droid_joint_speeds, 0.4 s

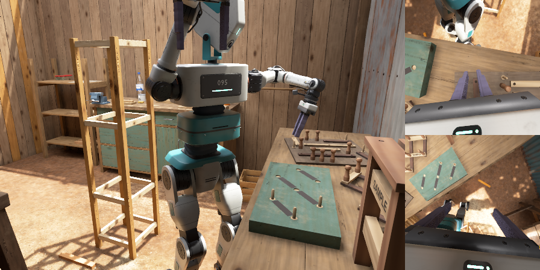R joints 164 -18 147 63 25 111 160, 405 -241 544, 0 0 -100, 0 -100 0, 128. L joints 84 121 -91 125 -74 91 -117, 169 444 130, -15 -27 -95, -86 51 -1, 25. Torso joints 370. Base. Camera 1126 -659 515, -83 48 -27, 50 87 -1

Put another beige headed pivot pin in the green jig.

[0.00, 0.00, 0.00, 0.01, 0.00, -0.01, 0.00, 0.00, 0.00, 0.36, -0.10, -0.37, -0.30, 0.12, -1.36, 0.80, 0.002, 0.000, 0.000, 0.000]
